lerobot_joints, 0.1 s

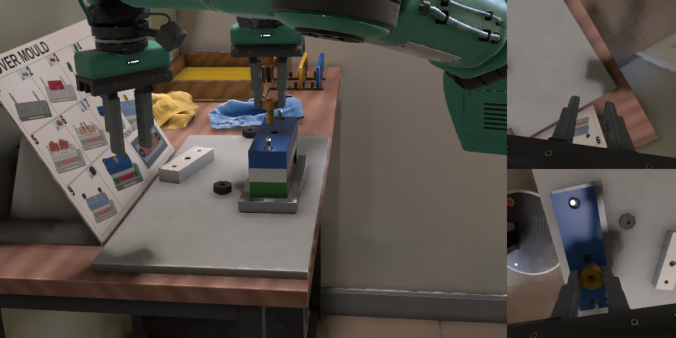R joints 110 -5 -95 95 -71 81 -9, 415 176 1012, 0 0 -100, 96 28 0, 27. L joints -25 108 29 111 106 -86 3, 480 468 1024, 0 0 -100, 44 90 0, 30. Torso joints 578. Base. Camera -40 1187 1298, 41 -85 -34, -91 -42 -3
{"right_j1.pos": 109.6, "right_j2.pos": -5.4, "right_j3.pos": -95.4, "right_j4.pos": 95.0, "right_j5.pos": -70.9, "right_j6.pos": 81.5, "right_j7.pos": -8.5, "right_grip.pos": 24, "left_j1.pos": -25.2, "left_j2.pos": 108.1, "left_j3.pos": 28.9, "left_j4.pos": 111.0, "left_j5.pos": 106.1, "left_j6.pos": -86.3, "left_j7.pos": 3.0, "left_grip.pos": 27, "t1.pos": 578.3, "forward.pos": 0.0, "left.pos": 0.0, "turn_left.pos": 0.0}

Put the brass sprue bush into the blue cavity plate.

{"right_j1.pos": 109.8, "right_j2.pos": -5.7, "right_j3.pos": -96.0, "right_j4.pos": 96.0, "right_j5.pos": -70.8, "right_j6.pos": 80.4, "right_j7.pos": -7.6, "right_grip.pos": 0, "left_j1.pos": -25.3, "left_j2.pos": 108.2, "left_j3.pos": 28.9, "left_j4.pos": 111.0, "left_j5.pos": 106.1, "left_j6.pos": -86.2, "left_j7.pos": 3.0, "left_grip.pos": 27, "t1.pos": 578.6, "forward.pos": 0.0, "left.pos": -0.1, "turn_left.pos": 0.0}
